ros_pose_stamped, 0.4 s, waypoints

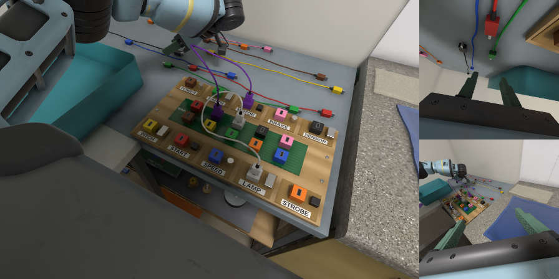R 414 -353 1100, 59 70 -40, 77 -64 1, 110. L 638 400 938, -9 80 -59, -99 -11 0, 48. Base. Head 28 55. Camera 192 34 1258, 51 27 -82, 47 -88 0
right_pose: {position: {x: 0.4136, y: -0.3534, z: 1.1003}, orientation: {x: -0.757, y: -0.357, z: -0.496, w: 0.229}}
right_gripper: {position: 0.1100}
left_pose: {position: {x: 0.6381, y: 0.4004, z: 0.9385}, orientation: {x: -0.666, y: 0.595, z: 0.337, w: 0.300}}
left_gripper: {position: 0.0477}
base: {forward: 0.0000, left: 0.0000, turn_left: 0.000}
head: {pan: 0.489, tilt: 0.961}

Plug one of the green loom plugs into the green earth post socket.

right_pose: {position: {x: 0.4128, y: -0.3532, z: 1.1003}, orientation: {x: -0.758, y: -0.359, z: -0.494, w: 0.229}}
left_pose: {position: {x: 0.6384, y: 0.4022, z: 0.9203}, orientation: {x: -0.665, y: 0.594, z: 0.337, w: 0.303}}
base: {forward: 0.0001, left: 0.0000, turn_left: 0.000}
